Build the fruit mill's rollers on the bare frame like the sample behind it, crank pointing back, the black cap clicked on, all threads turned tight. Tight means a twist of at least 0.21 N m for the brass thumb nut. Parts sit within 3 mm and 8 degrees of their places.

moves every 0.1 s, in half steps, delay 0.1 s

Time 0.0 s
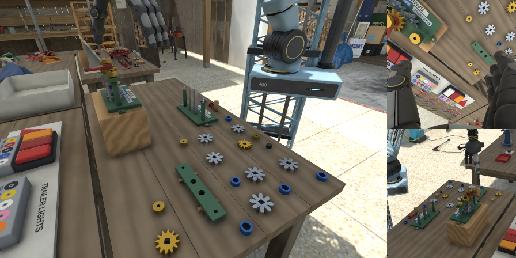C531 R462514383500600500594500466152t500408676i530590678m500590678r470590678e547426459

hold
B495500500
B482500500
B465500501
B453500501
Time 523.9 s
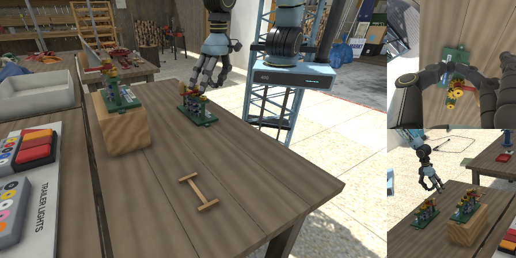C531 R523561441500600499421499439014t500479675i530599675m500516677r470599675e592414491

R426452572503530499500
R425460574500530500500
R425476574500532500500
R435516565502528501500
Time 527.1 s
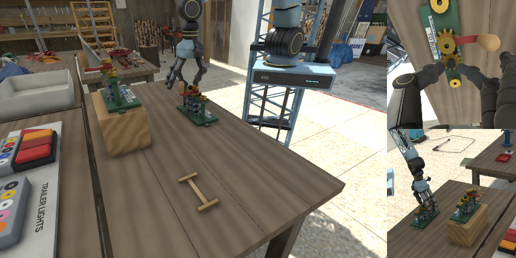C531 R498570465498600499405498470022t500475675i530600674m500521678r470600674e577418488

Ri500514491m500502500r500518487
Rt500501500i500516488m500498500r500514488
R500498500t500504500m500495500
hold
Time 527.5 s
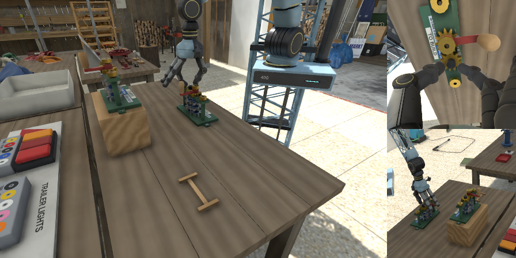C531 R498570465498600499405498470023t500475675i530620661m500521678r470618663e577418488

Rt500504500m500495500
Rt500504500m500495500
R500504500m500495500
R500506500t500504501m500495500
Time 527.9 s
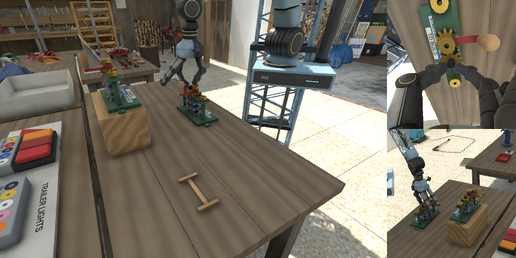C531 R498570465498600499405498470012t500480675i530624657m500515678r470619662e577418488

R500510500t500504501m500495500
R502512501t500504500m500499500
R502516501t500504498m500493497
R502522501t500504498i500498502m500492497r500504497
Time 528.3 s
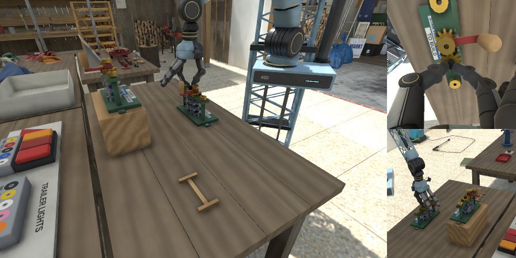C531 R498571465498600499405497470006t500483676i530624657m500512678r470619662e576418488

R500526500i500497503r500503497
R502526501r500502498
R502526501
Ri500499501m500493499r500497503
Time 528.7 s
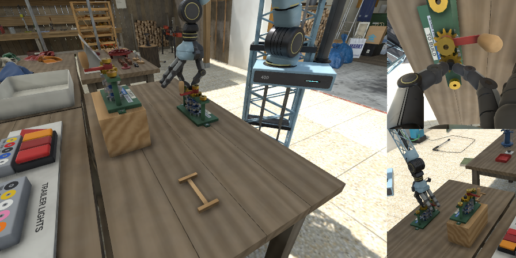C531 R497572465497600499405497470005t500483675i530622660m500512676r470621660e575418487

R502516501
R502506501
R502498501r500501499
R502492501
